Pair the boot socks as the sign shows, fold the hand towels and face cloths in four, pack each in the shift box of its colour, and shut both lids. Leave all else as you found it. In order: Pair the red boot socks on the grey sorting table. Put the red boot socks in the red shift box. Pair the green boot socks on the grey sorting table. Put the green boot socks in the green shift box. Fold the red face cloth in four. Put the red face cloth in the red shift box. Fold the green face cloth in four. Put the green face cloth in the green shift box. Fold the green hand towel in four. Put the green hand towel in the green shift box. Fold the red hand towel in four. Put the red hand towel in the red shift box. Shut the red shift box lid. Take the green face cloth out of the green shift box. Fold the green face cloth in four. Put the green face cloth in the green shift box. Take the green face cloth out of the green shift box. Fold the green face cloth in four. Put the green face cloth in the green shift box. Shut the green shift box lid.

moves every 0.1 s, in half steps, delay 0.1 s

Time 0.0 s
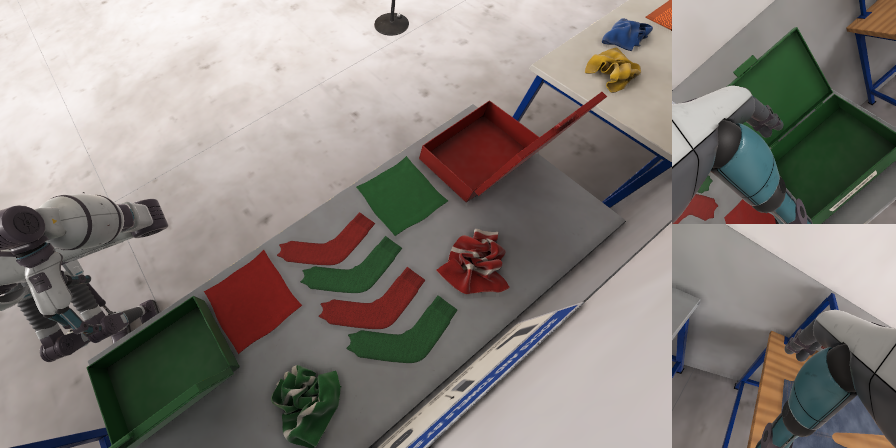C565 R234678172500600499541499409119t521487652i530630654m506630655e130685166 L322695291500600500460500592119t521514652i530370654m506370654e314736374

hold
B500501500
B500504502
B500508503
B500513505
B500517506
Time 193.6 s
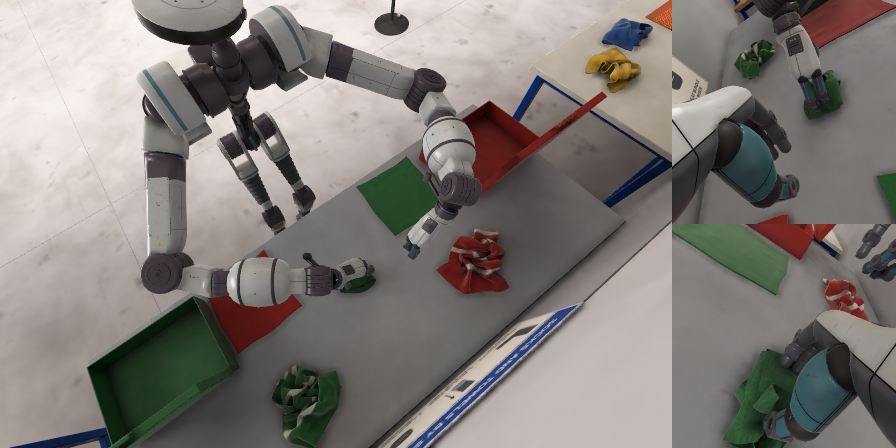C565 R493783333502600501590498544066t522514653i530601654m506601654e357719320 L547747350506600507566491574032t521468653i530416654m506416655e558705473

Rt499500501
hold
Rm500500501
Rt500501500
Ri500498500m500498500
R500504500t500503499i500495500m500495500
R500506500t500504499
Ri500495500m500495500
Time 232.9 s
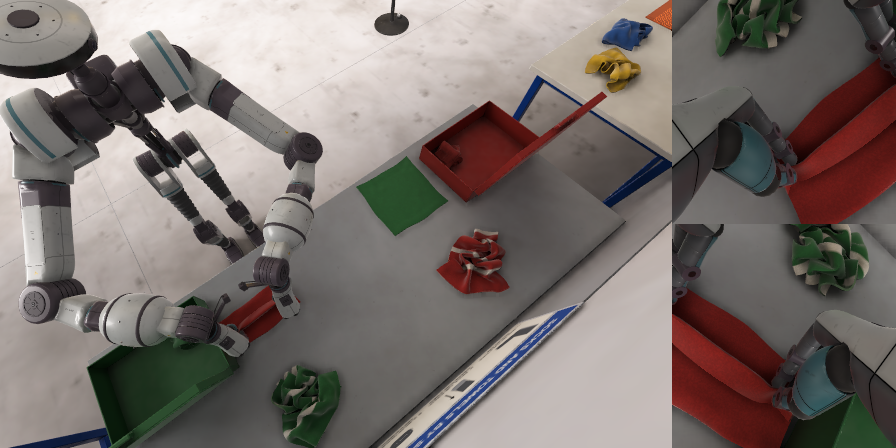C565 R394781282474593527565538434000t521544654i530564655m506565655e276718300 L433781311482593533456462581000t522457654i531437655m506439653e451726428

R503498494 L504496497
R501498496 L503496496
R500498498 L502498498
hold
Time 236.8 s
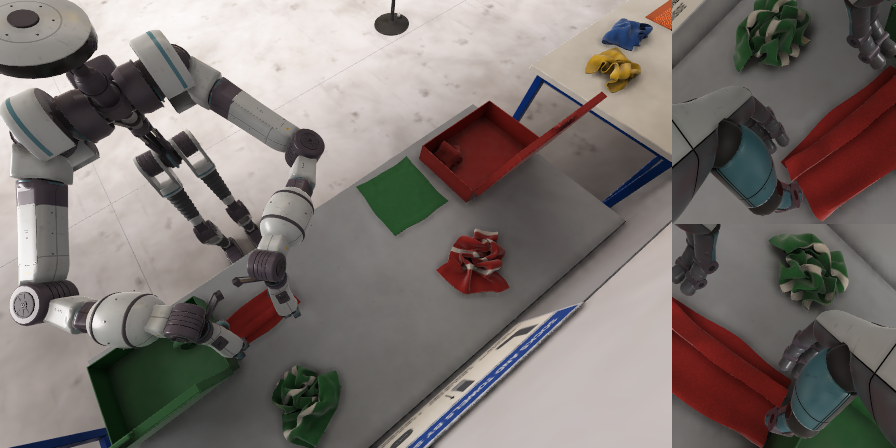C565 R395766281474593527564538434055t521520654i530596654m506596654e277711297 L434766310482593533456462582055t522480653i530404655m506404654e454720426

R499500506497500496500 L498500502494500497500
R499500510491500491500 L493500505489500492500
R498502516485500488500 L489502509483498490500
R500504518482500484500 L487504510479500489500
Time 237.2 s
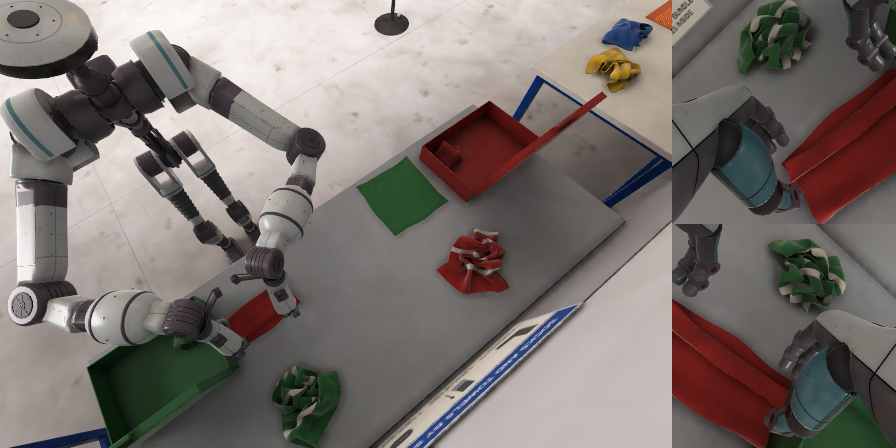C565 R395766283479595522566530431055t521520654i530596654m506596654e273712297 L433767311486596526454471584055t522480653i530404655m506404654e455721430

R497510520480498481500e457512504 L489508511477500489500
R498512516480500481500e457512506 L491514509478500487500
R498514514482500482500 L489516507478500487500
R498518512482500482500 L491518505478500487500
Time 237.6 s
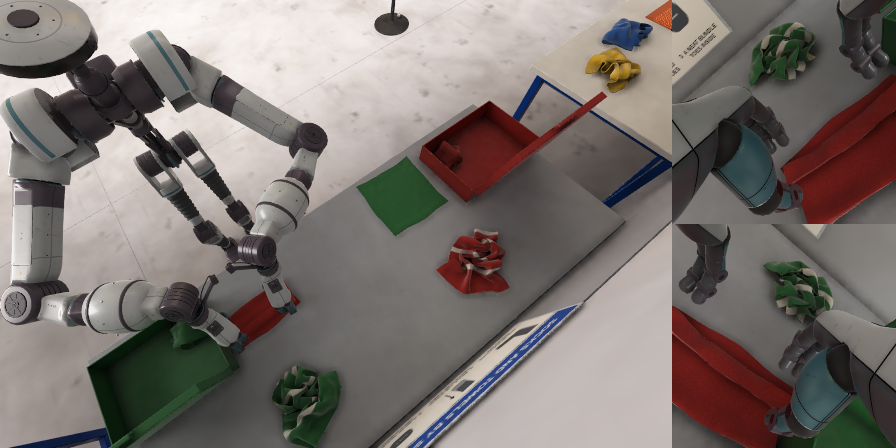C565 R395768286493599508569510429055t521520654i530596654m506596654e264715299 L431769312495599510452489587055t522480653i530404655m506404654e456725439

R498520512482500482500 L491520505477500489500
R499522510480500481500 L493520505475500489500
R499524508480500481500 L496524503476500487500e498522542
R499530506482500484500 L496530503478500487500
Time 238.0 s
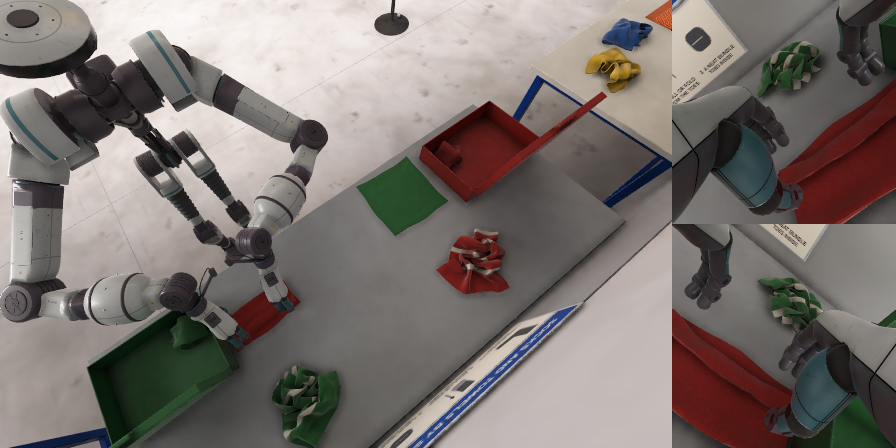C565 R396772287507600494570491429055t521520654i530596654m506596654e257721302 L430773312505600492452509587055t522480653i530404655m506404654e455731448

R497532504484500484500 L496532503479500489500
R499534504486500486500 L498532502483500492500
R500528502489500491500 L498528500487500492500
R500520500491500493500e489510509 L500520500491500495500
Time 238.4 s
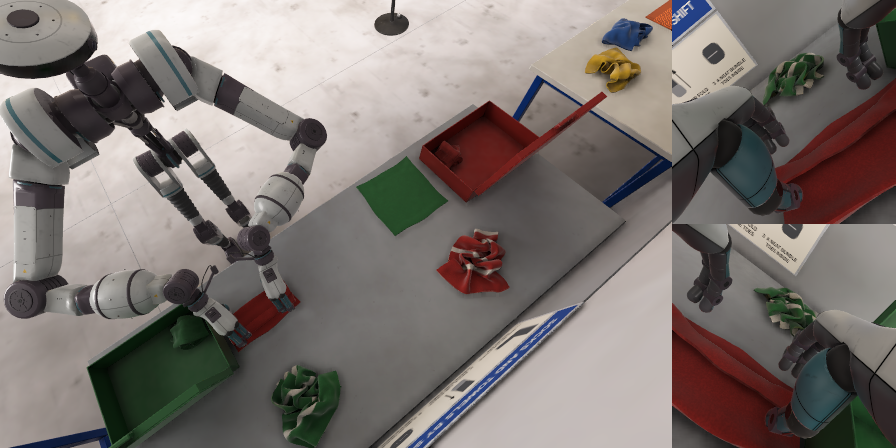C565 R396779288517597483568476431055t521520654i530596654m506596654e252728306 L429780312512597479453524585055t522480653i530404655m506404654e453736454

Re494502503 L500510500
R500504500 L500504500
hold
hold
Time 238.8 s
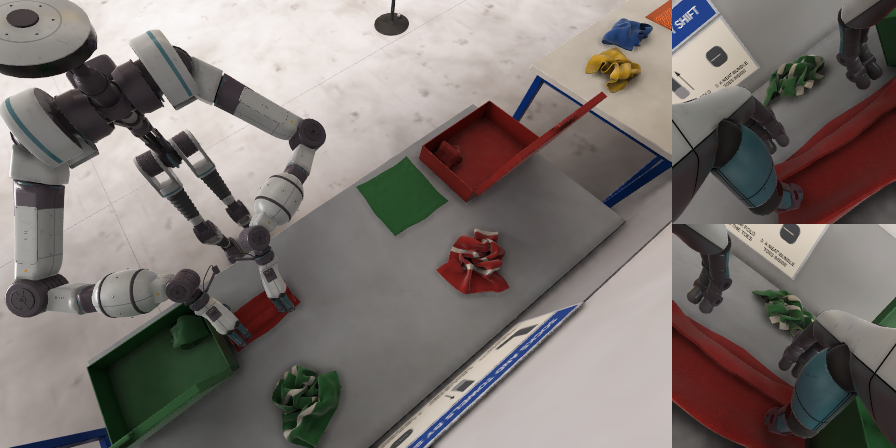C565 R396780288518597482568474431055t521520654i530596654m506596654e252728306 L429781312512597478453525585055t521480653i530404655m506404654e452737455

R503502494 L505500495
R508502489 L508500489
R513500481 L512500483498502500500
R515500480 L515500480
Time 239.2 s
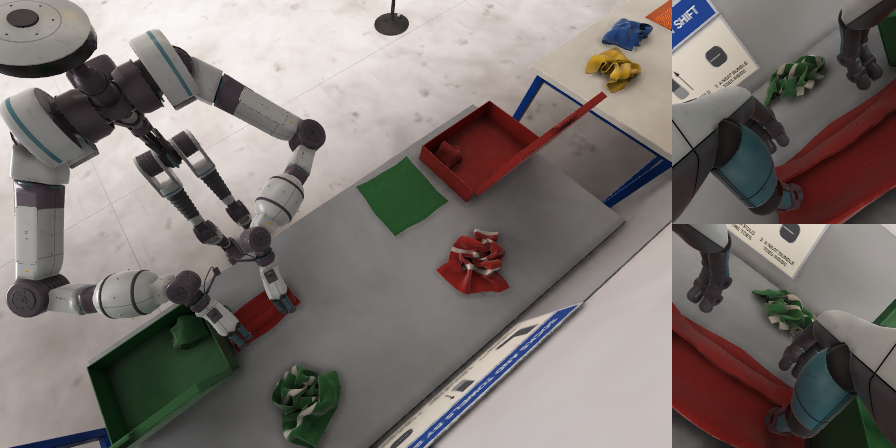C565 R398780285518597482568474431055t521520654i530596654m506596654e253728306 L431781310512597477454526585055t522480653i530404655m506404654e452737454

R515500478 L517500478
R515500478 L517500478
R515500476 L517500478
R517500476 L517498478e502492482
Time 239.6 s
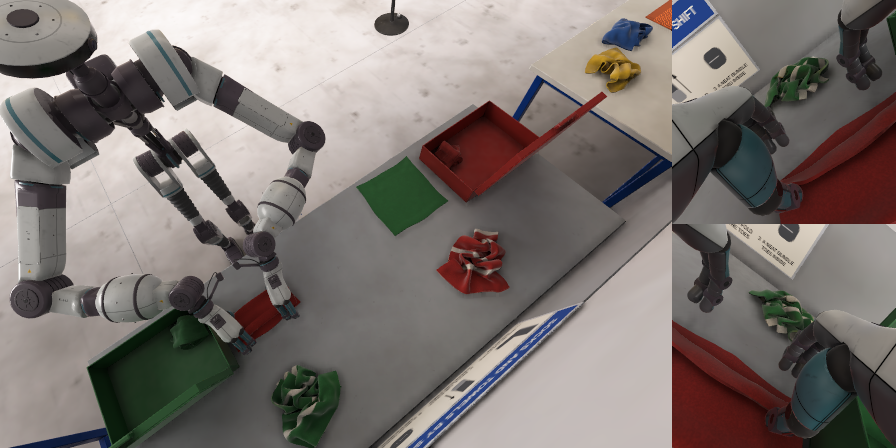C565 R401780281518597482568474431056t521520654i530596654m506596654e256728306 L434781305512597477454526585055t522480653i530404655m506404654e452737450

R517498478 L517498478
R515496478e515490492 L515496478
R515494478 L515496478
R515492478 L515492478
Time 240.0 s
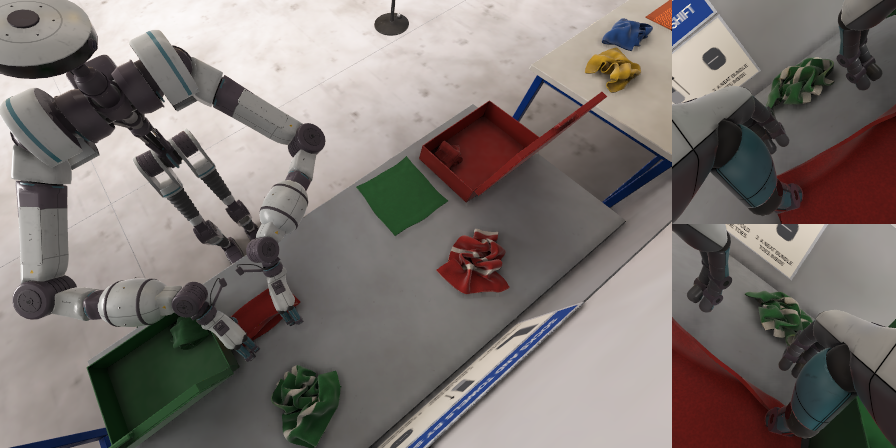C565 R405779276518597482568474431055t521520654i530596654m506596654e260726304 L438780300512597477454526585055t522480653i530404655m506404654e452735447

R517496480 L517494478
R517496478 L517494478
R517496478 L517496478
R515494478 L515494478
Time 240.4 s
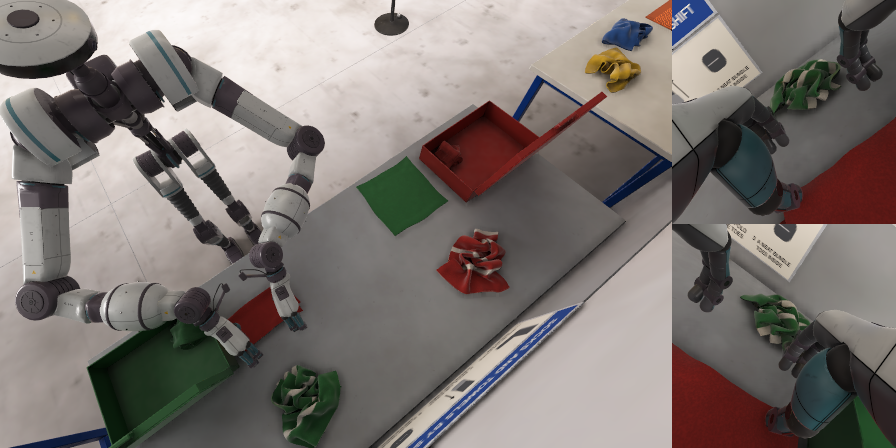C565 R408779271518597482568474431055t521520654i530596654m506596654e264726304 L441779295512597477454526585055t521480653i530404655m506404654e452734443

R515490480502500500500 L513490479502500500500
R513484481504500503500 L512482483504500501500e507480481
R510478487 L510478487504500503500e508476483
R507474491502500502500 L507476491504500503500
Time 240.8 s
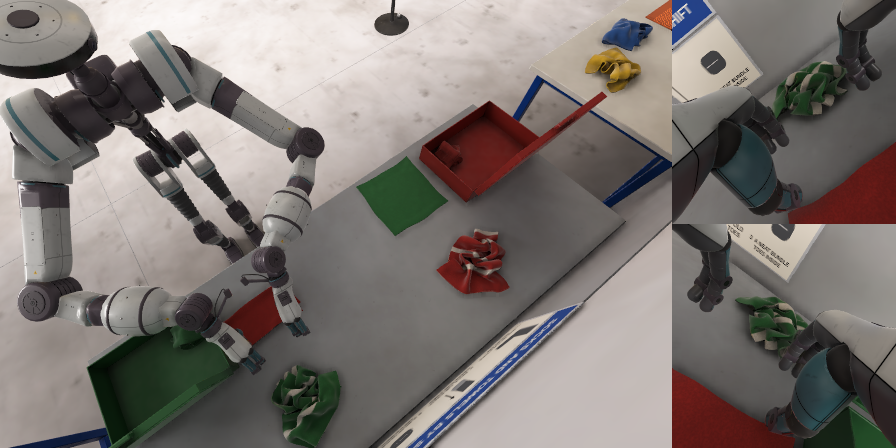C565 R411775267517597483568477431055t521520654i530596654m506596654e267723302 L444776292511597479454524586055t521480653i530404655m506404654e452731439

R505476495504500503500 L503476494
R503478496504500503500 L503478496502500502500
R502484498 L502484498
R502486498e503486492 L502488498502500500500
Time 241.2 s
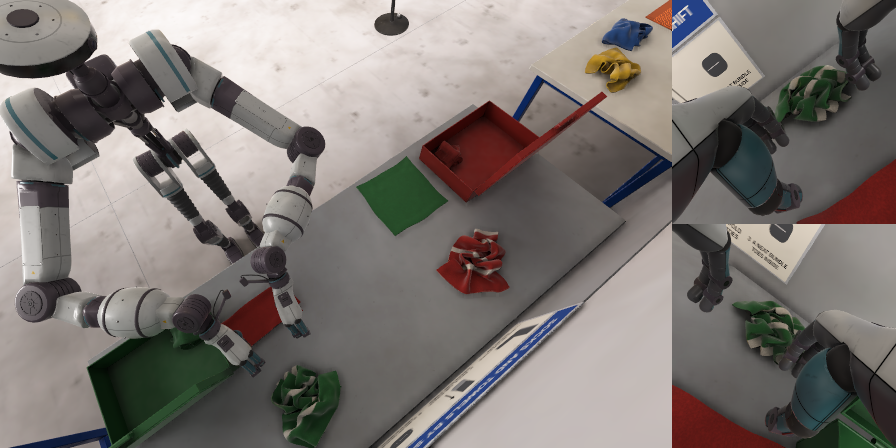C565 R412771266515598485568479430056t521520654i530596654m506596654e269721301 L445771291510598480454522586055t521480653i530404655m506404654e453728437

Re501490494 L500494500
hold
hold
hold
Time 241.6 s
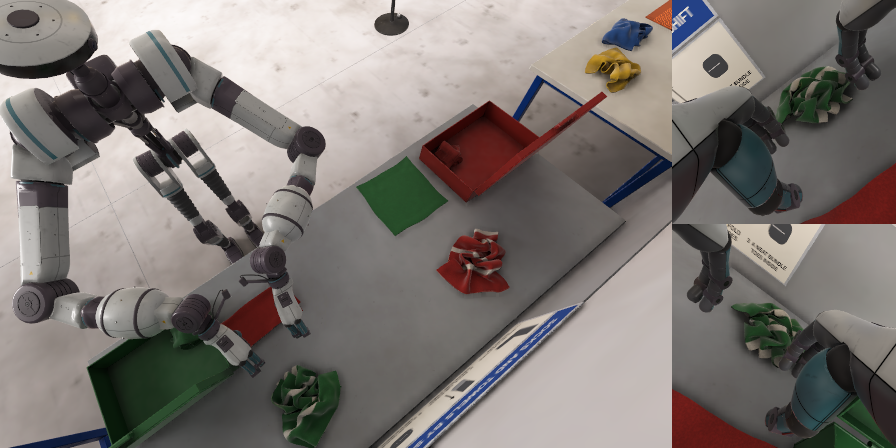C565 R412770266515598485568479430055t521520654i530596654m506596654e269720300 L445771291510598481454521586055t522480653i530404655m506404654e453728437

R498492502502496502500 L501496504502506500500t500498500i500502500m500501500
R496486503502492502500 L505490509504514501500t500495500i500505500m500505500
R495476505502490502500 L510482513504522501500
R493476507503488504500 L512482520506528503500t500498500i500502500m500501500
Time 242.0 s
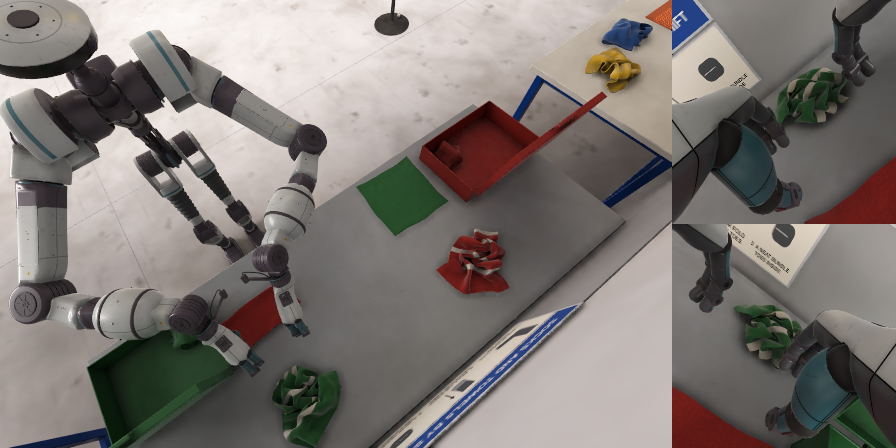C565 R411768267514598487572480433055t521520654i530596654m506596654e268717299 L446769293509598483462520590048t522476653i530408655m506408654e456725439

R493472505505486505500 L510480519506530503500t500489499i500507499m500502500
R491472505505486505500 L510482519506530503500t500499500i500501500m500501500e528456520
R489472505503486504500 L508484517508532503500t500496500i500505500m500503500
R489474505503486504500 L510482517508532503500t500505500i500497500m500500501
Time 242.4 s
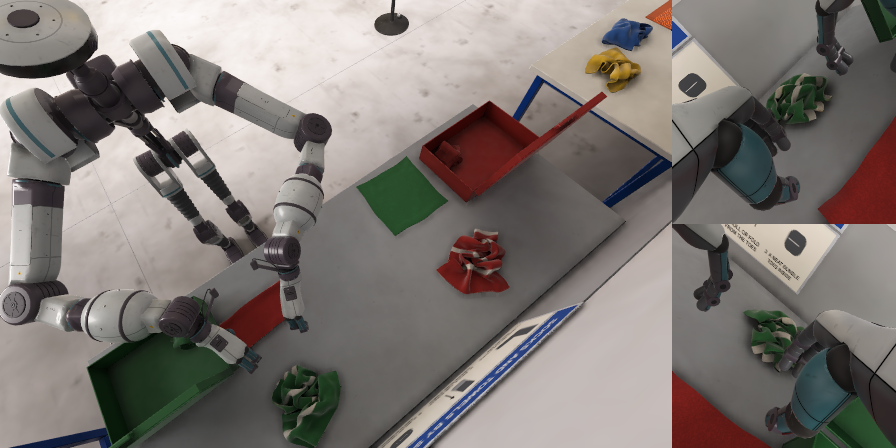C565 R409761269511599491580485442056t521520654i530596654m506596654e265712297 L448764297504599486486514598040t522472653i530412655m506410654e462716443

R491476505503486504500 L506486519506530503500t500503500i500498500
R489474505505486505500 L508486519506530503500t500503501m500499500
R489476507505486505500 L506488517508530503500
R489476505503486504500 L504490515508530503500
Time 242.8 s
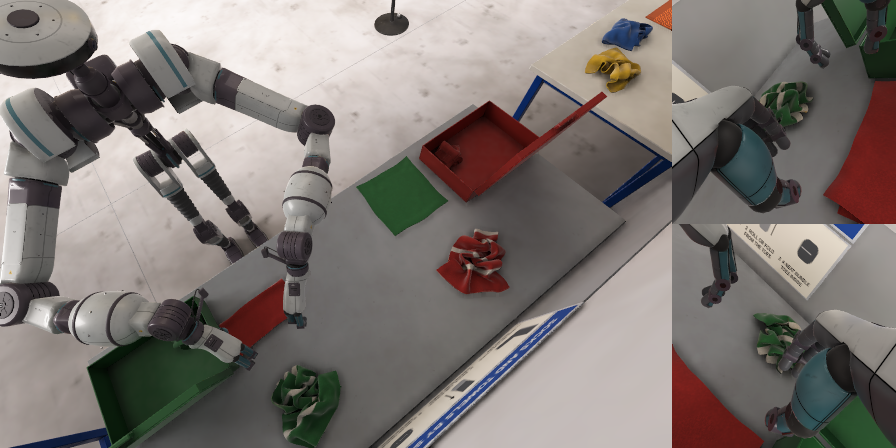C565 R406756270509599494585489449056t521520654i530596654m506596654e263707296 L449762301501599489505511599045t521475653i530410654m506409655e464711445

R489480507503486504500 L502492514506530503500
R487480504503488504500e489476492 L500492516504530501500
R485478504501488504500 L500494516504530501500
R485478506502486502500 L500496516504532501500
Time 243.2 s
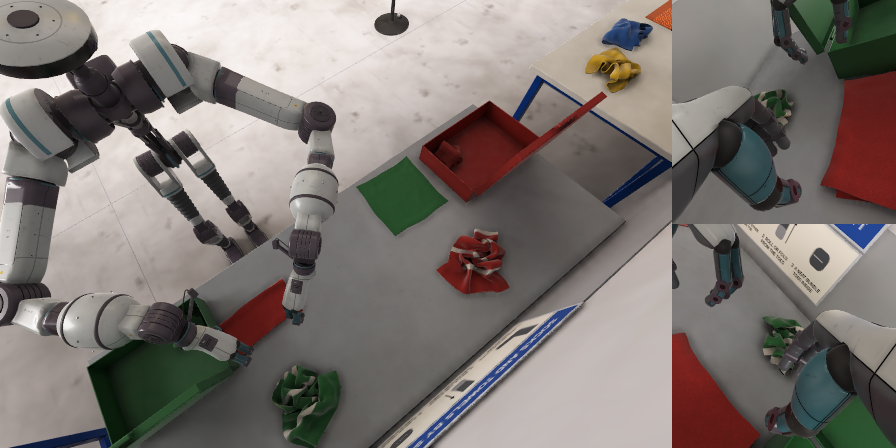C565 R403751271506600496591493459055t521520654i530596654m506596654e261703294 L449760305499600493530507595045t521475654i530410654m506409654e465709445

R485482506502486502500 L498494516504530499500
R485482504501486504500 L498494516504530499500
R483482504503486504500 L498494514504530501500e500490488
R481482504504488503500 L498498516504530501500
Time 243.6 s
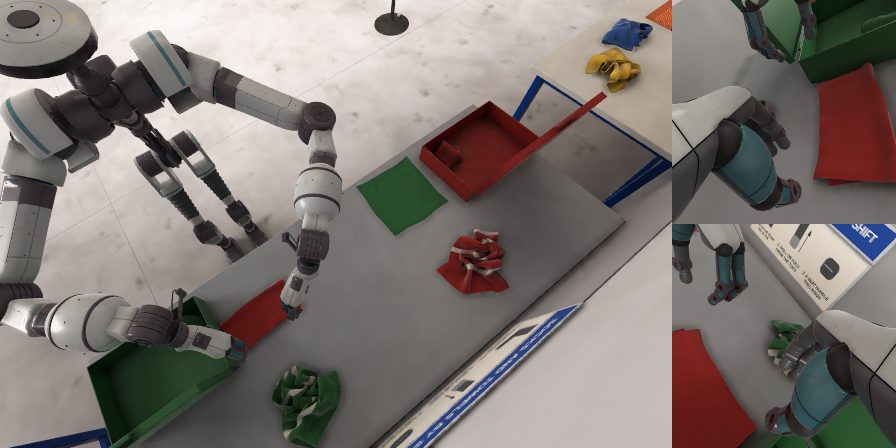C565 R400748272504600498594495467055t521520654i530596654m506596654e259700294 L448759308498600495548505587045t521475654i530410654m506409654e465708444

R481484504502488502500 L498498516504530499500
R481484506501486504500 L496498516504530499500
R481482506501486504500 L494496513504530499500
R481484504502488502500 L494498515504530499500
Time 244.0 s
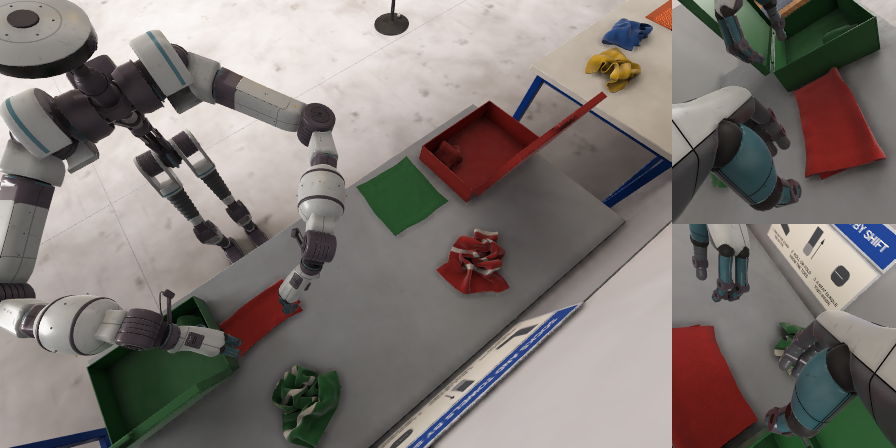C565 R396744273502600499597498477056t521520654i530596654m506596654e256697293 L447758311499600497567503574045t521475654i530410654m506409654e465707441

R481488504502488502500 L494500513504528499500
R484490502502490502500 L494500511504522499500
R488492502502492502500 L495500507504516499500
R492496503502494502500 L497500506502512500500
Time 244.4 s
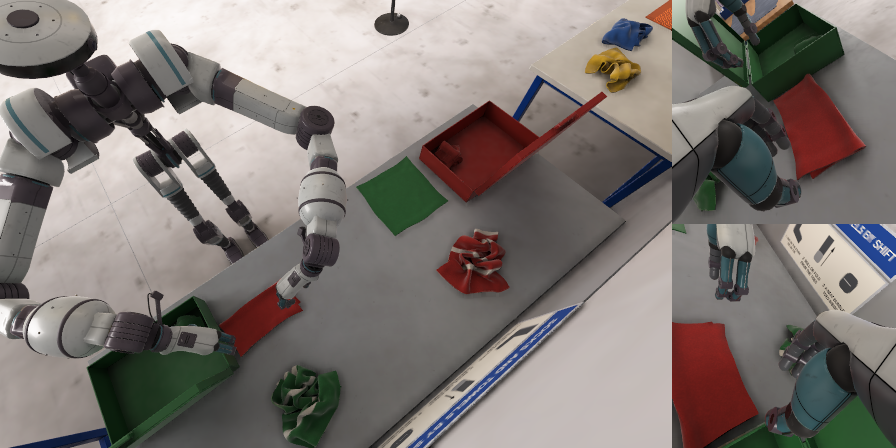C565 R392742274501600500599499484055t521520654i530596654m506596654e253696293 L446758314500600499579500562045t521475654i530410654m506409654e464707438

L500500502502508500500
R498500500 L500500500
hold
hold
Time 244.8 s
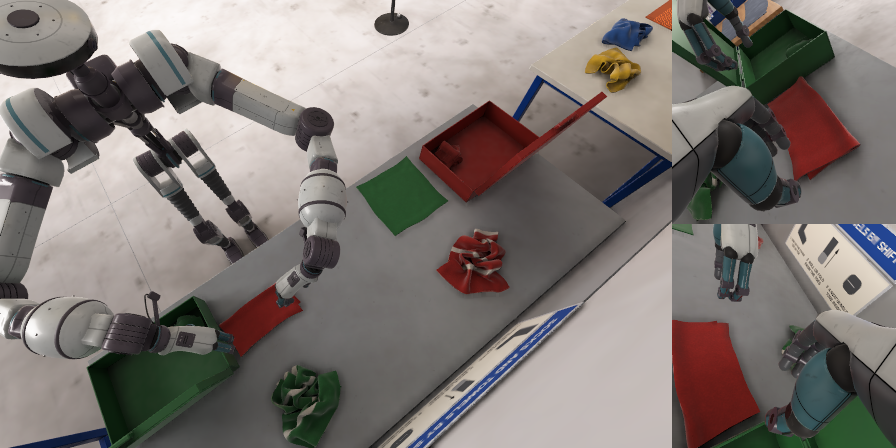C565 R392742274500600500599500485055t521520654i530596654m506596654e253696293 L446758314500600500581500559045t521475654i530410654m506409654e464707437

L490506501
L480514501
L467524502e499508506
L462530501498498500500e499510508
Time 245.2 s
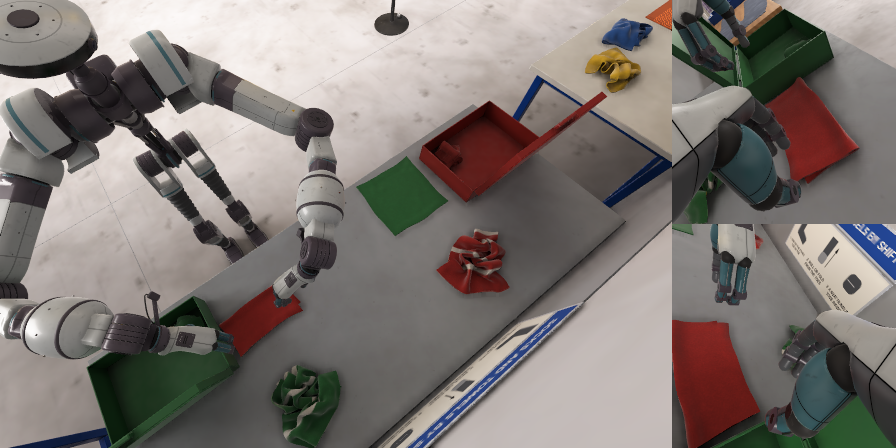C565 R392742274500600500599500485055t521520654i530596654m506596654e253696293 L441762314500600500581500559045t521475654i530410654m506409654e463708437

L460534501
L464536501498500502500
L466542502
L472546498
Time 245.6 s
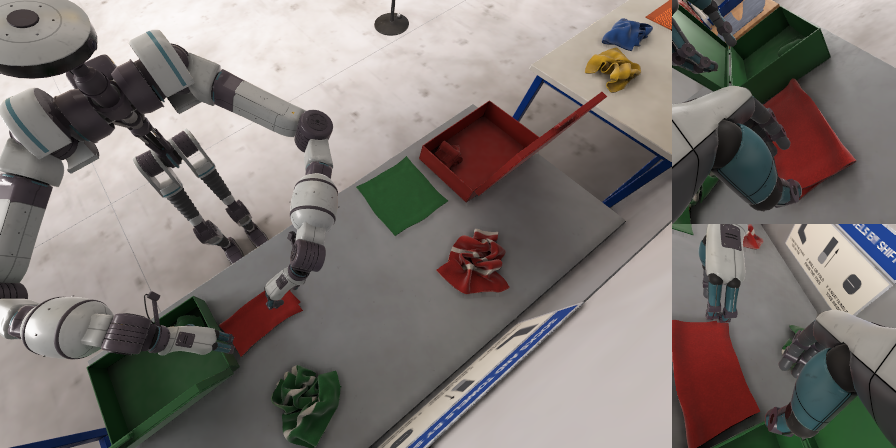C565 R392742274500600500599500485055t521520654i530596654m506596654e253696293 L434769314499600499580501559045t521475654i530410654m506409654e462712438

L476548499500500502500
L480546497
L484544498
L488540498
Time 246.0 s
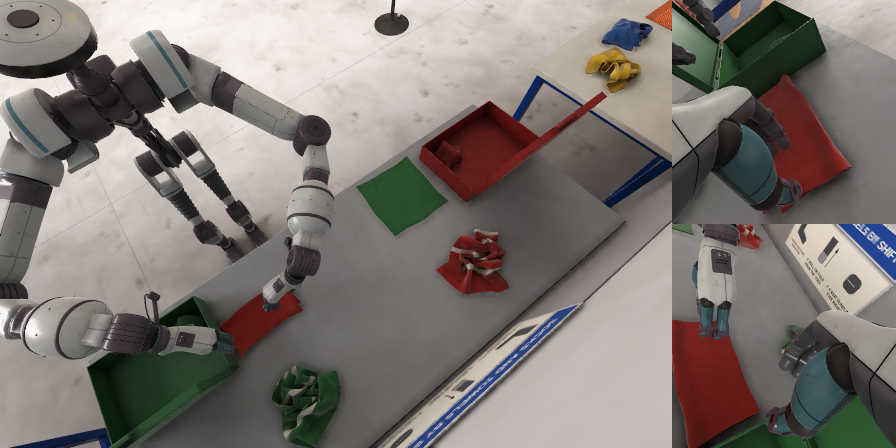C565 R392742274500600500599500485055t521520654i530596654m506596654e253696293 L429779314499600499580502559045t521475654i530410654m506409654e459718438

L492530499498498502500e496510501
L496520499
L500510500
hold
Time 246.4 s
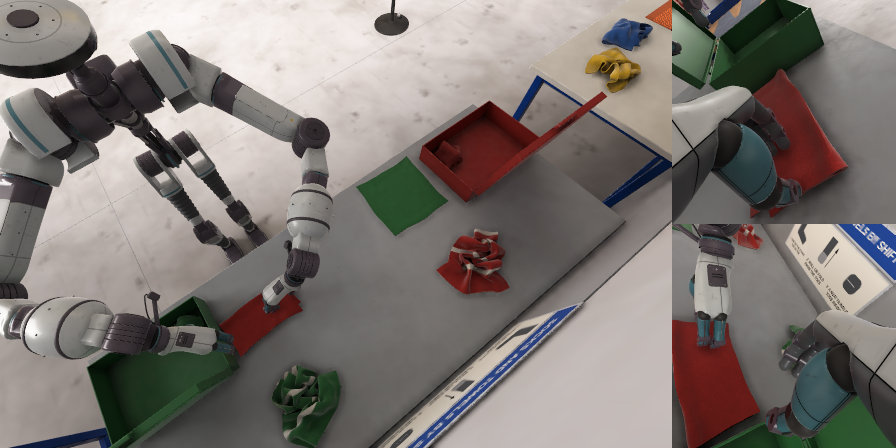C565 R392742274500600500599500485055t521520654i530596654m506596654e253696293 L428784314498600498580503560045t521475654i530410654m506409654e459719438

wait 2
Lt500500499
L500504500
L500506500
L498508500
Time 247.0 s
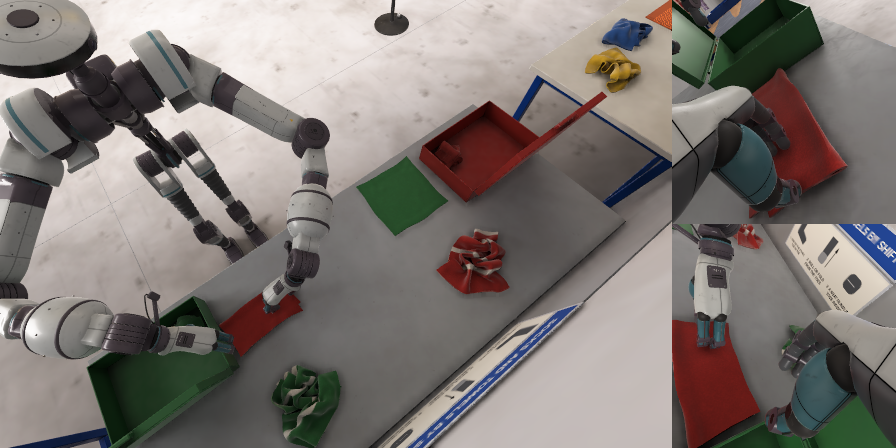C565 R392742274500600500599500485055t521520654i530596654m506596654e253696293 L428784314498600498580503560045t521475653i530410654m506409654e458720438

hold
L500506500
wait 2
L500506500t500499501
hold
Li500499501
hold
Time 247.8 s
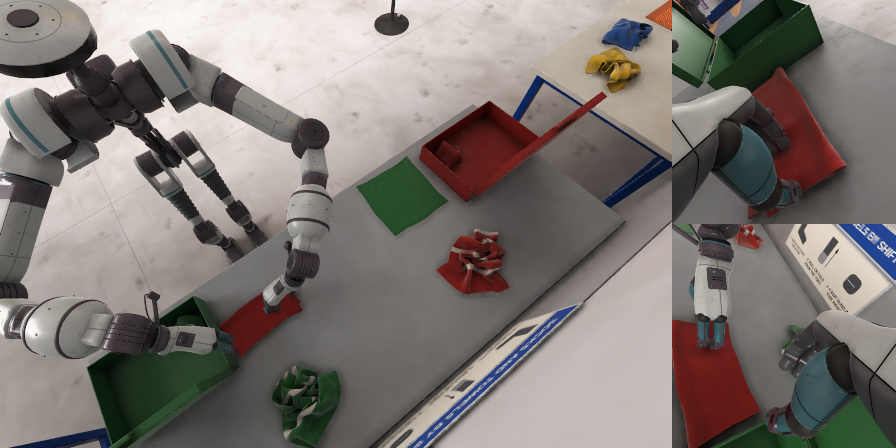C565 R392742274500600500599500485055t521520654i530596654m506596654e253696293 L428785314498600498580503560045t521475654i530410655m506409654e458720438

hold
Li501498500
Lm501500501
L498508500t500495500i500505500m500503501
L496506499t500494500i500506500m500505500
L494506497i500506500m500506500
L496508497t500494500i500507500m500506500
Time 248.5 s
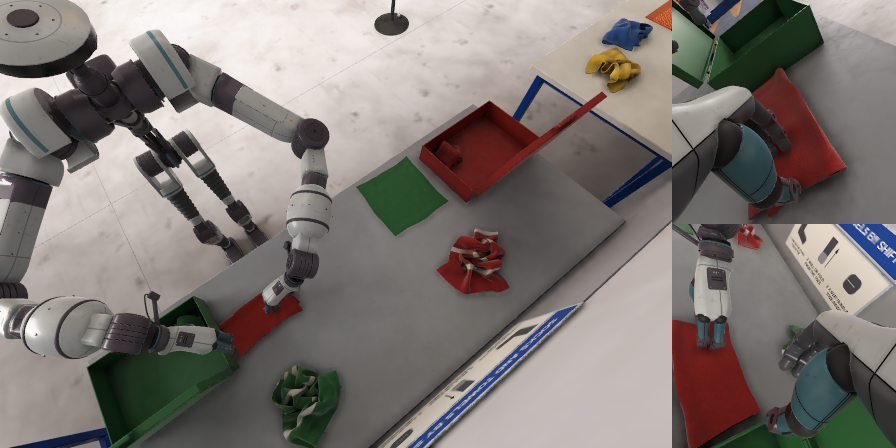C565 R392742274500600500599500485055t521520654i530596654m506596654e253696293 L427785313498600498580503560036t521471654i530415655m506414655e458720437

L496508497t500494500i500507500m500505500
L496506497t500494500i500507500m500506500
L496508497t500493499i500508499m500506499
L496508497t500493499i500508499m500506500
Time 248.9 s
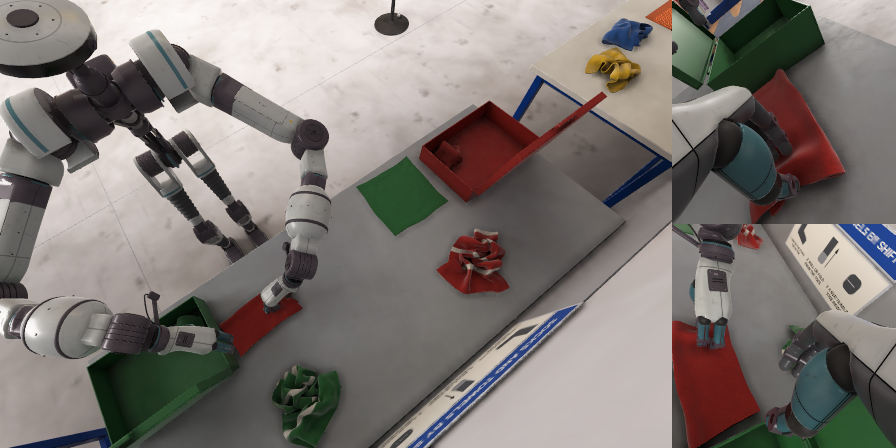C565 R392742274500600500599500485055t521520654i530596654m506596654e253696293 L427785313498600498580503560026t521467654i530421655m506420655e458720437

L494506497t500493499i500508499m500505500
L494506497m500505501
L494508497t501495500i500506500m500505500
L496508497t501495500i500506500m500505500
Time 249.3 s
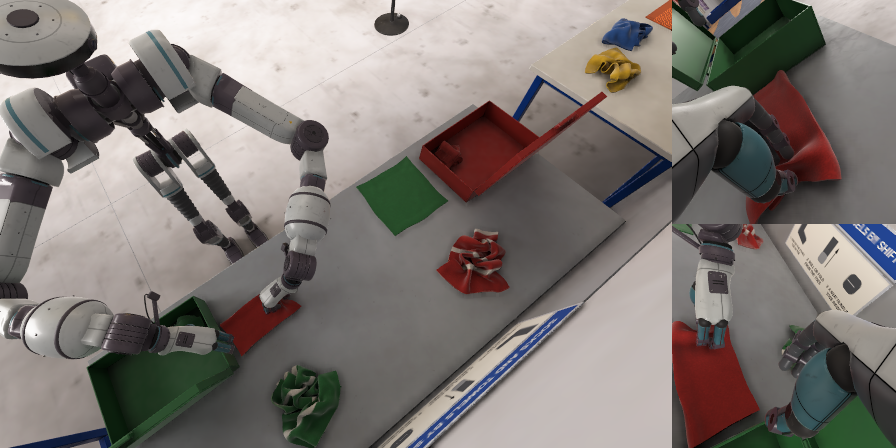C565 R392742274500600500599500485055t521520654i530596654m506596654e253696293 L426785312498600498580503560015t521462653i530427655m506426655e457720436

L496508497t501494500i500506500m500506500
L494508497t500499499i500508499
L495508495i500508499m500506499
L495508495i500508499m500507499
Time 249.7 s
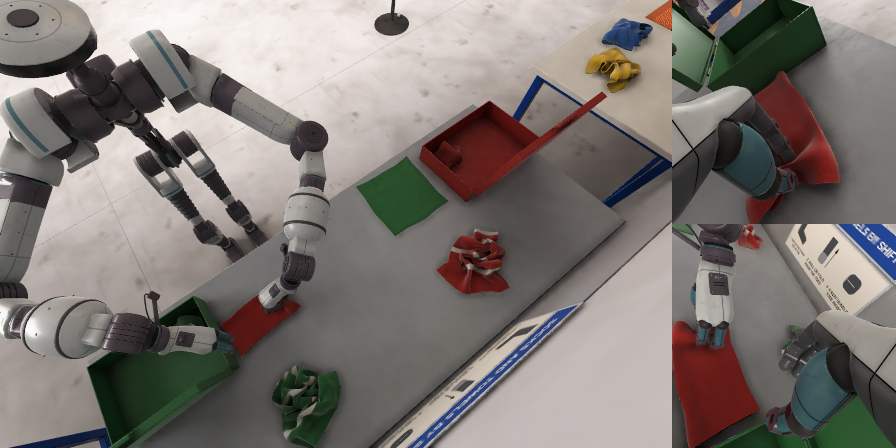C565 R392742274500600500599500485055t521520654i530596654m506596654e253696293 L425785311498600498580503560011t521464654i530433655m506431655e457720435

hold
L498508500m500506500
Lt501491498i499505498m500502499
Lt502478495i499513495m500506497
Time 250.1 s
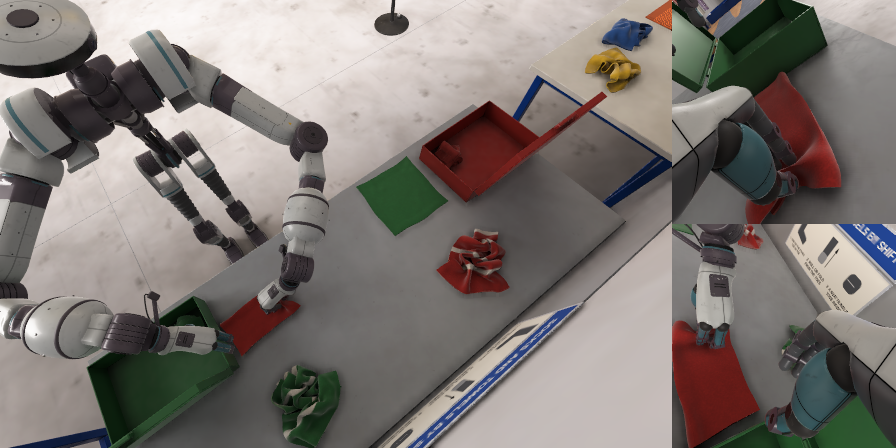C565 R392742274500600500599500485055t521520654i530596654m506596654e253696293 L424785311498600498580503560009t521466654i530437655m506436655e457720435

Lt504467489i499520491m501509494
L500506500t504464487i499523489m501510494
Lm501510495
Li501522490
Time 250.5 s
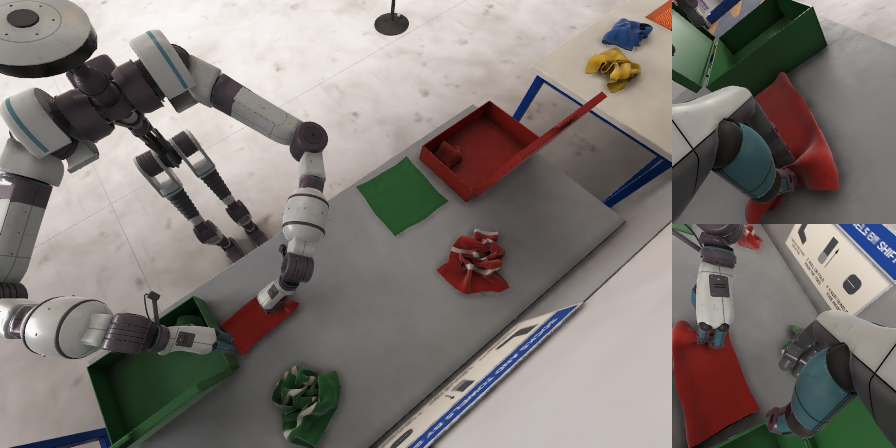C565 R392742274500600500599500485055t521520654i530596654m506596654e253696293 L424785311498600498580503560003t520461653i528439654m506437654e457721435

hold
Lt505466488m501510495
hold
L504502503m501511495
L507496507502502498500t504465487
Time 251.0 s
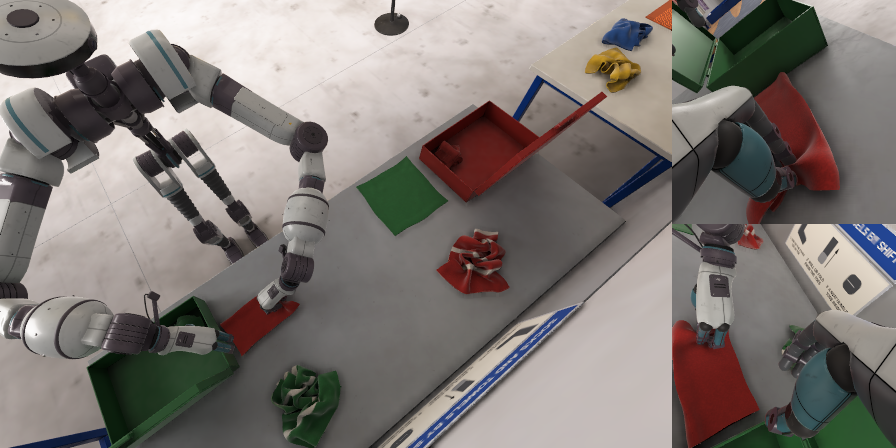C565 R392742274500600500599500485055t521520654i530596654m506596654e253696293 L424784311498600498580503560003t521461653i529438655m506437654e457720435

L515490512
L524488517
L529490522500502500500
L533492525m500511494
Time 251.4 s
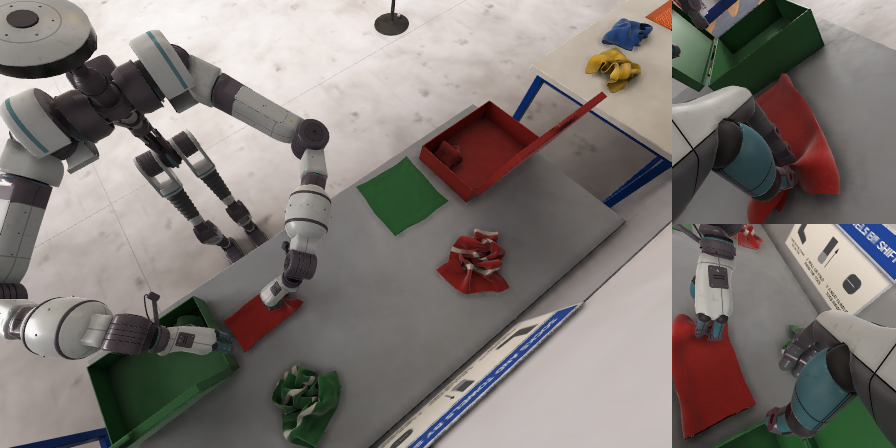C565 R392742274500600500599500485055t521520654i530596654m506596654e253696293 L429782314499600499581502559002t521460653i529438655m507438654e459719438

L535496525
L533498523502500498500
L533500523
L535498525e511488522
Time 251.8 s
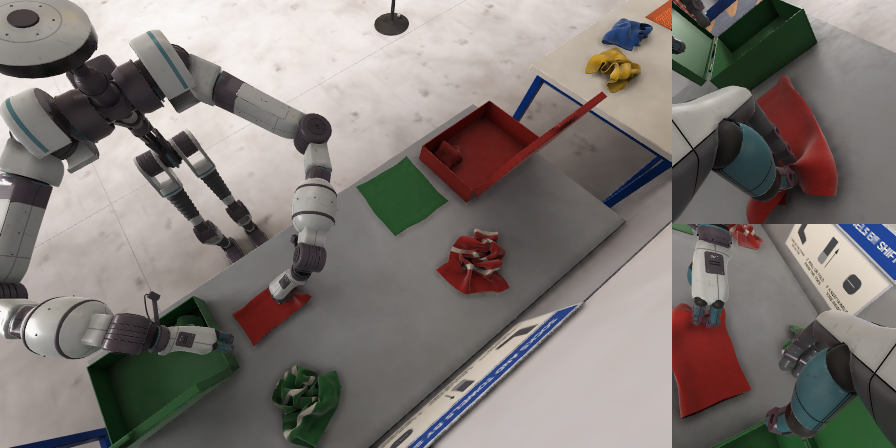C565 R392742274500600500599500485055t521520654i530596654m506596654e253696293 L436781319500600499581501559002t521460653i529438655m505438654e461718443

L535500527e511490524
L535498525e509492521
L533500525
L533498523
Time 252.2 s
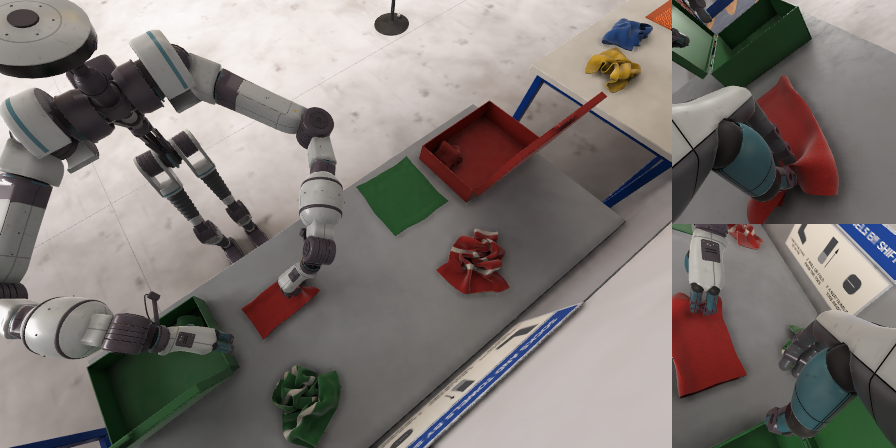C565 R392742274500600500599500485055t521520654i530596654m506596654e253696293 L443781325500600500581500559002t521460653i529438655m505438654e463716448

L533500525
L533500525
L531500522
L529500522502500498500
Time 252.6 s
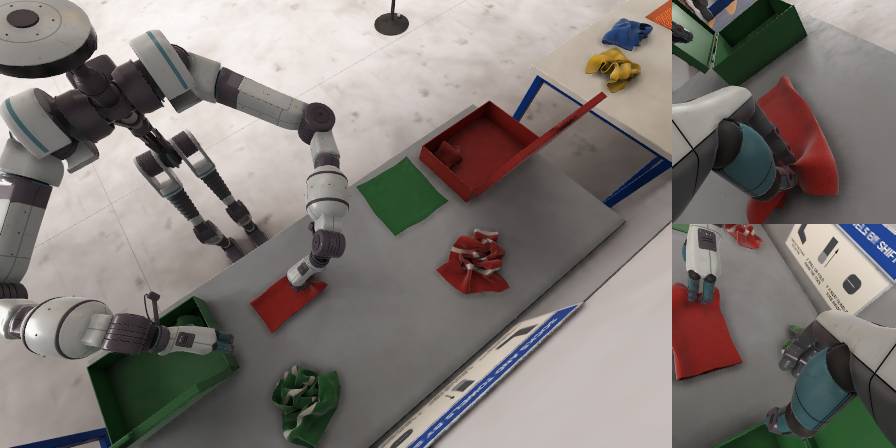C565 R392742274500600500599500485055t521520654i530596654m506596654e253696293 L450781330500600499581501559002t521460653i529438655m505438654e464715452

L522502517
L517502510
L509502507
L506500503
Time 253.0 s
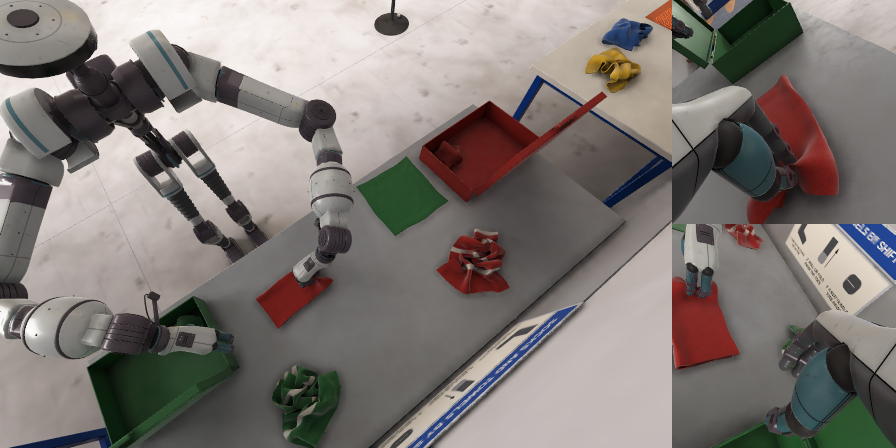C565 R392742274500600500599500485055t521520654i530596654m506596654e253696293 L454781333500600500581500559002t521460653i529438655m505438654e465715454

hold
L500500500
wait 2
L498492500
L496484497503500496500e506484497
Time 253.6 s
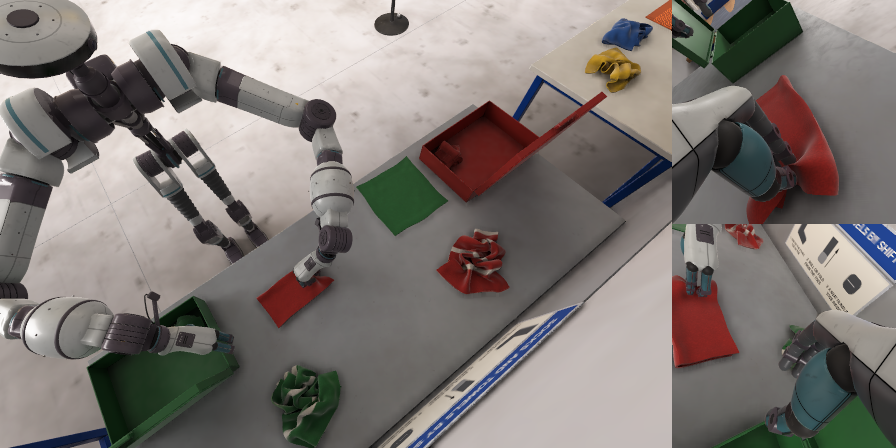C565 R392742274500600500599500485055t521520654i530596654m506596654e253696293 L454781333500600500581499559002t521460653i529438655m505438654e465715454

L493476493505500495500
L487470490505498493500
L485470490505498493500
R500500500 L485470488505500493500
